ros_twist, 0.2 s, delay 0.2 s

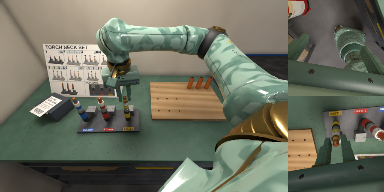R 445 -200 199, 0 0 -100, 50 86 0, 21. L 383 290 299, 0 0 -100, 0 -100 0, 110. Base. Head -40 44. Camera 156 -53 511, 55 -46 -69, -64 -77 0

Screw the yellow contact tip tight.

right_twist: {linear: {x: 0.001, y: 0.001, z: 0.001}, angular: {x: -0.03, y: -0.02, z: 2.03}}
right_gripper: {position: 0.021}
left_twist: {linear: {x: 0.000, y: 0.000, z: 0.000}, angular: {x: 0.00, y: 0.00, z: 0.00}}
left_gripper: {position: 0.110}
cmd_vel: {linear: {x: 0.000, y: 0.000}, angular: {z: 0.00}}
head: {pan: 0.00, tilt: 0.00}
